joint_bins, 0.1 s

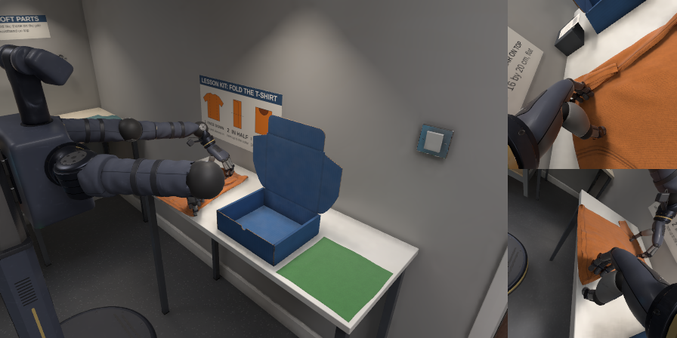R joints 101 59 -123 120 90 -31 -11, 437 -166 849, 0 -2 -100, 40 92 -2, 38, tips 15 21 124, 21 73 126, 4 73 125, -13 73 121, -28 76 110. L joints 77 -7 -60 8 92 -65 -69, 707 6 836, 0 -1 -100, -30 95 -1, 70, tips 15 -4 124, 21 -89 126, 4 -90 125, -13 -90 122, -28 -91 109. Torso joints 645. Base. Camera -173 -1077 1549, 64 63 -44, 71 -71 1

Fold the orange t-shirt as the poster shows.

126 128 128 127 130 129 124 99 128 128 128 128 128 128 128 128 128 128 128 128 128 128 128 128 128 128 128 128 128 128 187 128 128 128 128 128 128 128 128 128 128 128 128 128 128 128 128 128 128 128
